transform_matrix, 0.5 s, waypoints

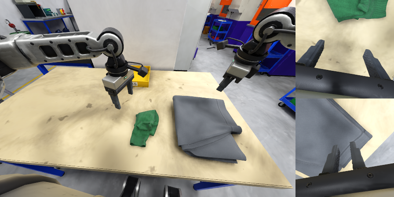R 496 -217 181, 18 2 -98, 85 -50 15, 23. L 386 169 141, -1 0 -100, -98 22 1, 82. Base. Head 11 45. Camera 120 16 429, 70 14 -70, 20 -98 0
right matrix: 0.489 0.854 0.178 0.496 0.866 -0.500 0.017 -0.217 0.103 0.146 -0.984 0.181; gripper: 0.023
left matrix: -0.221 -0.975 -0.007 0.386 -0.975 0.221 -0.001 0.169 0.003 0.007 -1.000 0.141; gripper: 0.082
base: 0.000 0.000 0.000
head: 0.201 0.781

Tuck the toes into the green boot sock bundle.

right matrix: 0.489 0.854 0.178 0.496 0.866 -0.500 0.017 -0.217 0.104 0.146 -0.984 0.181
left matrix: -0.237 -0.971 -0.025 0.389 -0.972 0.237 0.006 0.127 0.000 0.026 -1.000 0.126; gripper: 0.075
